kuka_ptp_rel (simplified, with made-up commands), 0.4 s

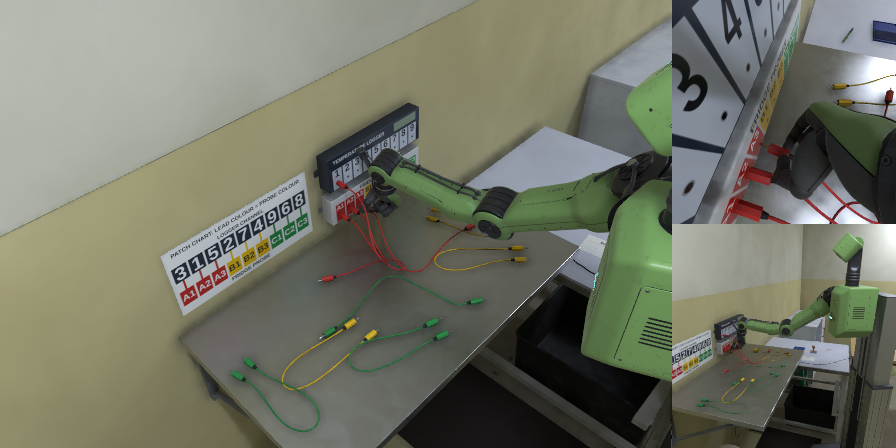R joints 45 21 52 -83 116, 665 -416 66, 55 21 -81, -39 -80 -46, 0, tips 19 36 106, 18 57 107, 7 45 63, -11 44 55. Torso joints 814. Base. Camera 200 658 1030, 35 -68 -65, -91 -40 -8

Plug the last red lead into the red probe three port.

PTP_REL {A1 -1.75, A2 0.01, A3 2.69, A4 -0.98, A5 0.58}
GRIP(0.0)
SET_thumb({thumb_x -1.3, thumb_y -8.4, thumb_z 6.1})
SET_index({index_x -2.1, index_y 6.2, index_z 5.3})
SET_middle({middle_x 0.0, middle_y 1.0, middle_z -2.1})
SET_ring({ring_x 0.0, ring_y 0.0, ring_z -1.1})
